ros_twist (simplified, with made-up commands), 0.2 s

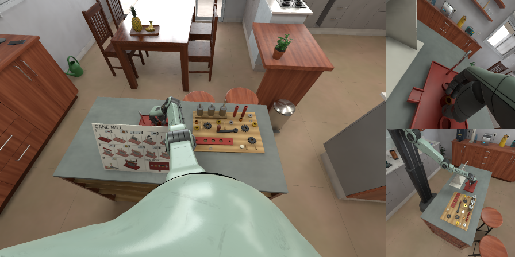R 683 360 49, 4 1 -100, 24 97 2, 29, tips 20 32 149, 30 80 150, 8 80 150, -14 48 80. Base. Head 11 56. Camera 100 14 921, 55 11 -83, 19 -98 0

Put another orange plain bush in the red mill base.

twist: {linear: {x: 0.001, y: 0.000, z: 0.044}, angular: {x: 0.00, y: 0.00, z: 0.00}}
gripper: {position: 0.034}
thumb: {thumb_x: 0.000, thumb_y: -0.008, thumb_z: 0.000}
index: {index_x: 0.000, index_y: 0.008, index_z: 0.002}
middle: {middle_x: 0.000, middle_y: 0.008, middle_z: 0.000}
ring: {ring_x: 0.000, ring_y: 0.000, ring_z: 0.000}
cmd_vel: {linear: {x: 0.000, y: 0.000}, angular: {z: 0.00}}
head: {pan: 0.00, tilt: 0.00}
